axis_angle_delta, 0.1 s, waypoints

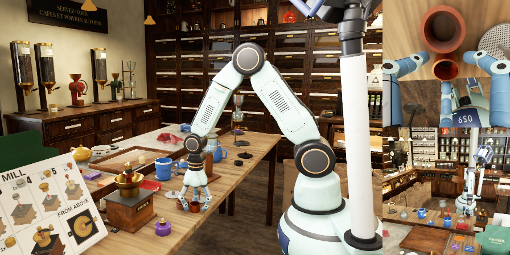R 362 -74 25, 0 0 -100, -82 -58 0, 59, tips 0 -38 147, 32 19 147, -32 19 147. Base. Camera 253 912 536, 12 -97 -20, -99 -12 0

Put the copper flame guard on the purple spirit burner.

position: 0.0 0.0 0.0; rotation: -0.22 -0.93 0.29 0.1; gripper: 4.9; thumb: 0.0 0.5 0.0; index: -0.5 -0.3 0.0; middle: 0.4 -0.3 0.0
